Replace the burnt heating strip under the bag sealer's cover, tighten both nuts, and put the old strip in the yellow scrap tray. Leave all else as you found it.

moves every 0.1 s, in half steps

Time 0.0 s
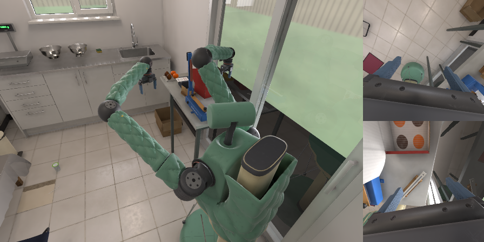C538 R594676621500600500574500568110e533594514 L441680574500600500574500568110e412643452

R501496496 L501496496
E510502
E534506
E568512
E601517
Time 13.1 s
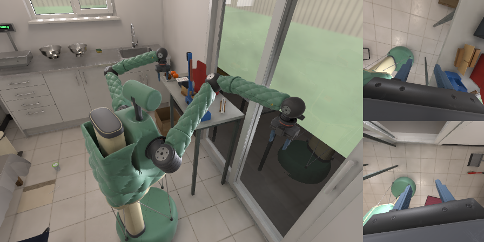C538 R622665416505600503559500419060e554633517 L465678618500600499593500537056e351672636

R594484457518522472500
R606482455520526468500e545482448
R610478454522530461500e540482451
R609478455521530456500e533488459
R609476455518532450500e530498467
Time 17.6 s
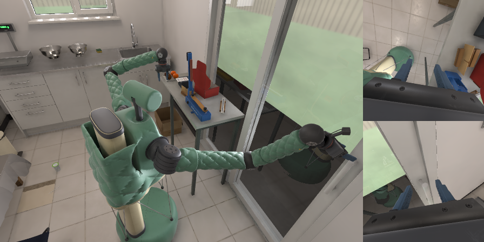C538 R683652392590544496496500400060e611735452 L466678618500600500593500537056e351672636

hold
hold
hold
hold
R497510503500494497500
R493522511500490494500
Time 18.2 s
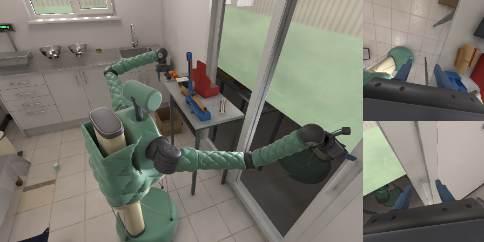C538 R683652392590543498498500400060e611735452 L466678618500600499593500537056e351672636

R488544523501482492500
R483560533501476489500
R478578545503468485500
R475586550504464483500
R470594557504462483500e447574561
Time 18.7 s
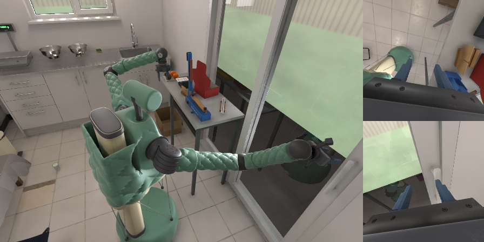C538 R678669403592533520521500402060e603750462 L466678618500600499593500537056e351672636

R467592560504462486500e445568559
R465592567504462489500e443562559
R461586572504462492500e443556553
R458576580502464499500e446548551
R456566590498464504500e448542550
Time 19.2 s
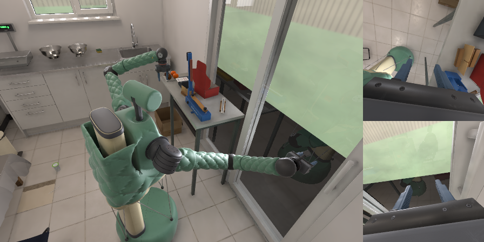C538 R669692421583524550552500414060e589764476 L465678618500600499593500537056e351672636

R460548586495470507500e455542530
R465538577495476507500e460552508
R477524553497484505500e470554483
R486514533498488504500e481544474
R493504514e489526481
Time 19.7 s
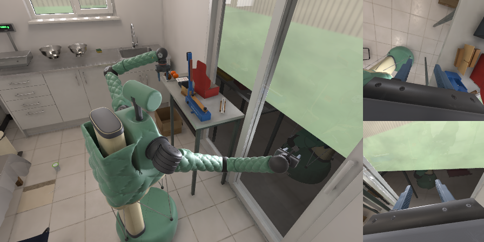C538 R661700438571530564567500426060e581775477 L466678618500600499593500537056e351672636

Re494512492
R499498498500500500500
hold
R499498498
R494496508498498501500e494518484
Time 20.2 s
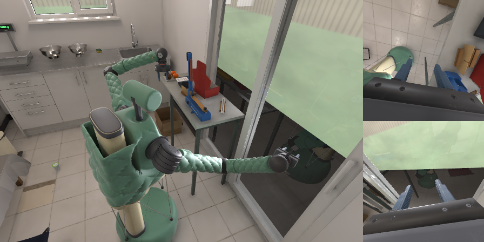C538 R661701439571530564567500426060e581777476 L465678618500600499593500537056e351672636

R483496523497496505500e491538458
R467494544494492508500e487562419
R449488567491488511500e487570388
R433486585486486512500e493564362
R421484596485484513500e504546353
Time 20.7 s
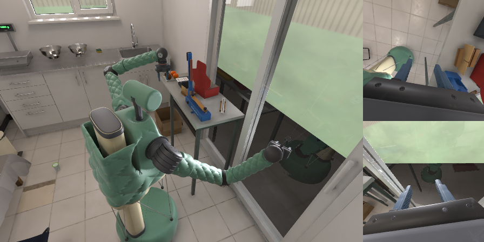C538 R651699453564540566572500431060e579789453 L466678618500600499593500537056e351672636

R414484596486482514500e515522356
R410482595488482513500e526496370
R407482592486482512500e535476387
R405482589486480512500e544458403
R404482584486480512500e548442423
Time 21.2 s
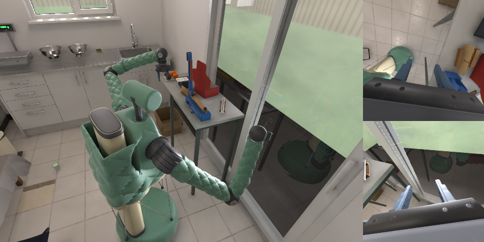C538 R629695477549555567581499442060e587787421 L465678618500600499593500537056e351672636

R401480584485480510500e556426429
R399480585483480511500e563402423
R401482581483480511500e568382422
R401482578481480511500e569366433
R400484574481478511500e562372477
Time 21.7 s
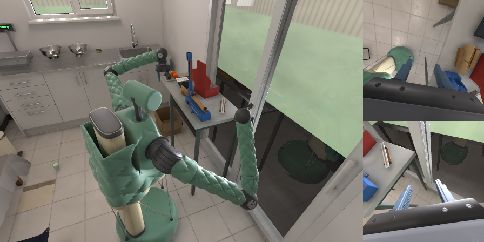C538 R604692499533570564589499455060e603760403 L465678618500600500593500537056e351672636

R405484570479478512500e547406546
R405484567476478512500e543416576
R405482570472476510500e539414595
R404480566471474509500e533402592
R405476565468474509500e529390590
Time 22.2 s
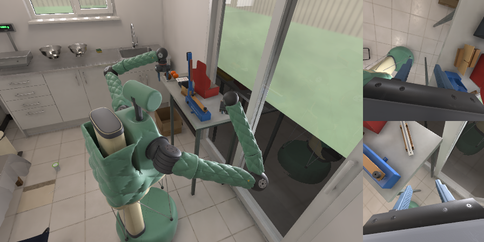C538 R580689517515585550596499473060e614735419 L466678618500600499593500537056e351672636

R407474563465474508500e526372580
R411470562462474508500e519364581
R416470558463474505500e509364579
R420472557461474504500e499366585
R421476559460474502500e487364590
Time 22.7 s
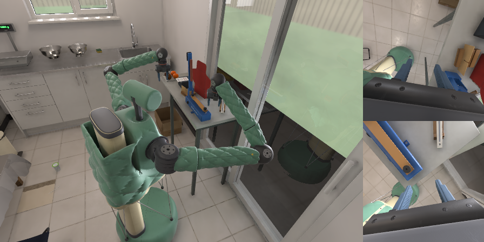C538 R558683534502598520600499496060e618700440 L466678618500600499593500537056e351672636

R432492550464478501500e482390575
R446510538474484501500e481418555
R468522522484490500500e489452525
R488524505e497480503
R497518497e501490492
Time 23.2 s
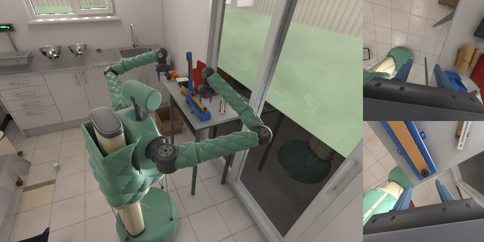C538 R546686543500600499600500508060e615680450 L466678618500600499593500537056e351672636

R499510496e501488489
R499504498e499482490
R499502498e499482490
Re499486493
hold
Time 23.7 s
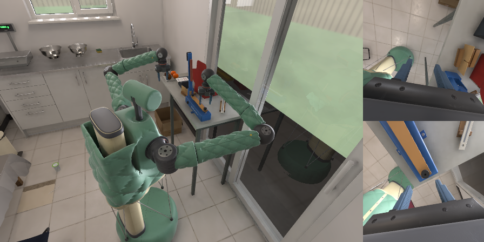C538 R546688543500600500600500508060e615675447 L465678618500600499593500537056e351672636

hold
R500498497
hold
R500504500500500500485e498498504
R502514506e498482494
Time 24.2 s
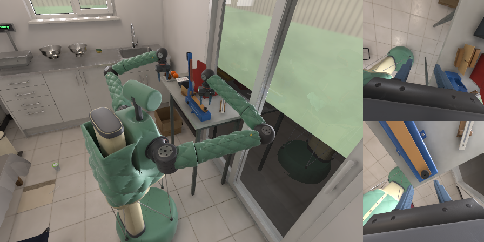C538 R547689544500600500600500508045e615674446 L466678618500600499593500537056e351672636

R508530512e497470484
R510546515e497472484
R510552512e501494492
R505544506
R502532499
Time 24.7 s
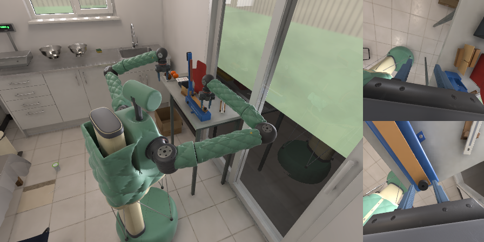C538 R549700547500600500600500508045e615670443 L466678618500600499593500537056e351672636

R500520497
R499508496
R497500497
hold
R499498498500500500470
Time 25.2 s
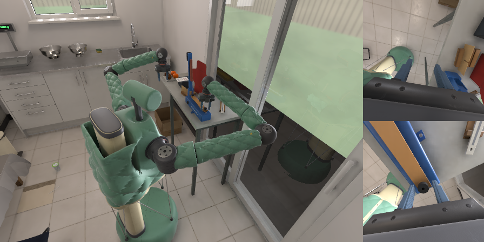C538 R548702547500600500600500508045e615672443 L465678618500600499593500537056e351672636

R500498497
hold
hold
hold
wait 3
R502496496502476499500
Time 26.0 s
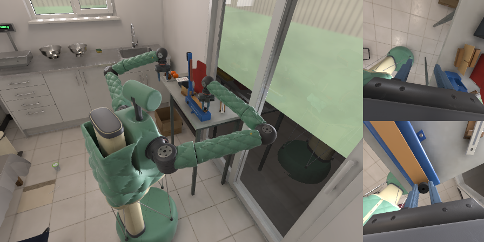C538 R548702547500600500600500508025e615672443 L465678618500600499593500537056e351672636

R502496496502448499500
R502496496500420500500e502516509
R502496496500404500500e498492501 L499496496
R502496496500396500500e498496504
R502496496500396500500
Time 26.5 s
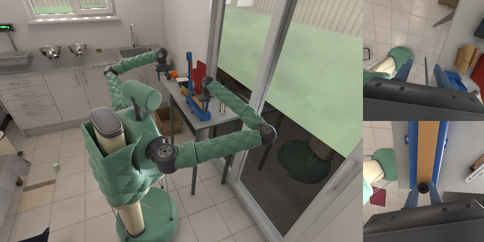C538 R548702547500600500572500570025e615673443 L465678618500600499593500537056e351672636

R503496497500394500500e498496504
R503496497500396500500e499488498
R503496497502412499500
R503496497502430499500
R503496497502458499500
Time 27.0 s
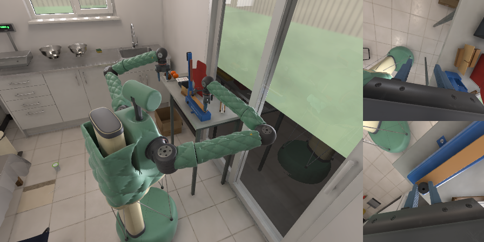C538 R548702547500600500499500600025e615674444 L465678618500600499593500537056e351672636

hold
hold
hold
R503496497502530499510
R503494497502558499503e496480498
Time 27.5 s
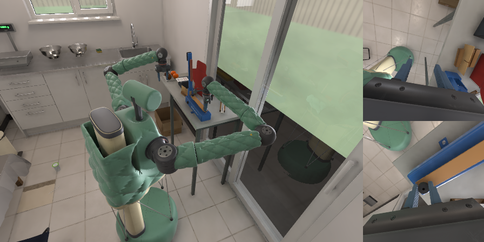C538 R548702547500600500505500600026e615674444 L465678618500600499593500537056e351672636

R503494497500574500500
R503496497500568500500
R514498498500546500500
R526496496
R520496486502504499500
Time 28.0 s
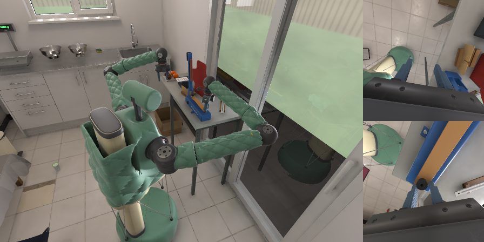C538 R551702546499600499543501590029e615671441 L465678618500600500593500537056e351672636

R500496479
R462498495e496490519
R438498516
R451496526
R493496519
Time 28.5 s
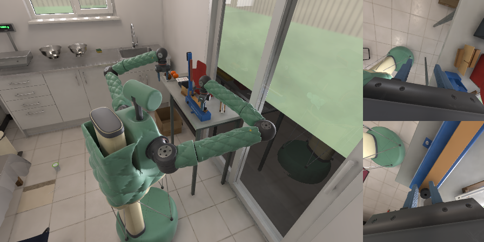C538 R544702549501600500543499590028e614668446 L465679618500600499593500537056e351672636

R546496495
R566500473
R552500466
R505500478
R453498500e493490529
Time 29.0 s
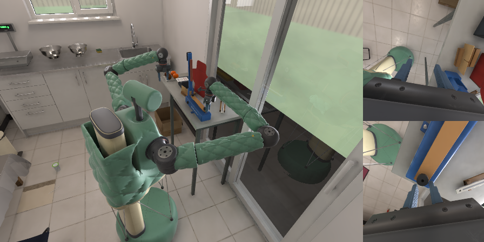C538 R552702544500600500543500590029e616671438 L466678618500600499593500537056e351672636

R429494521e487482558
R447494527
R496494517
R549496496
R569500473
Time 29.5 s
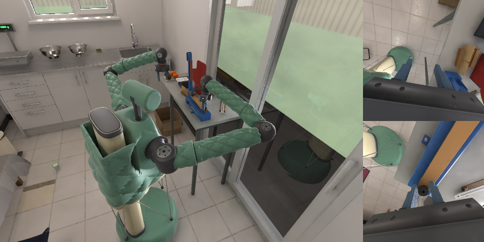C538 R548701547500600500543500590030e614669444 L465678617501600500593500537056e351672636

R549500469
R511500475
R486498483
R487494490
hold
